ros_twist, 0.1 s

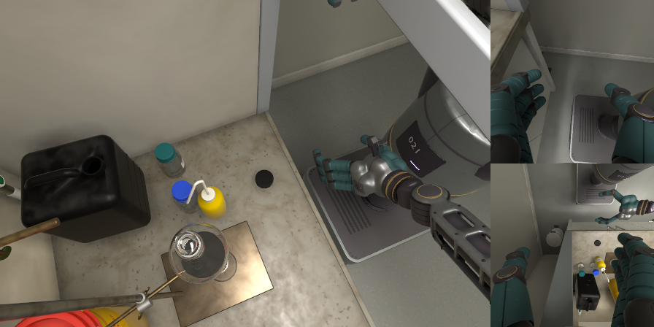R 445 -327 1421, 0 0 -100, 0 100 0, 202, tips 0 -119 232, 37 116 235, 0 116 235, -37 116 235. L 356 -97 877, 2 -75 -66, -100 -8 5, 149, tips 0 95 233, 37 -82 235, 0 -82 235, -37 -82 235. Camera 796 168 1786, -13 -36 -93, -93 37 -2

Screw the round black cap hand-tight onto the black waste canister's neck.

right_twist: {linear: {x: -0.001, y: -0.001, z: 0.000}, angular: {x: 0.00, y: 0.00, z: 0.00}}
right_gripper: {position: 0.202}
right_thumb: {thumb_x: 0.000, thumb_y: 0.000, thumb_z: 0.000}
right_index: {index_x: 0.000, index_y: 0.000, index_z: 0.000}
right_middle: {middle_x: 0.000, middle_y: 0.000, middle_z: 0.000}
right_ring: {ring_x: 0.000, ring_y: 0.000, ring_z: 0.000}
left_twist: {linear: {x: -0.015, y: -0.167, z: 0.085}, angular: {x: -0.55, y: 0.03, z: -0.14}}
left_gripper: {position: 0.130}
left_thumb: {thumb_x: 0.000, thumb_y: -0.027, thumb_z: -0.001}
left_index: {index_x: 0.000, index_y: 0.035, index_z: 0.000}
left_middle: {middle_x: 0.000, middle_y: 0.035, middle_z: 0.000}
left_ring: {ring_x: 0.000, ring_y: 0.035, ring_z: 0.000}
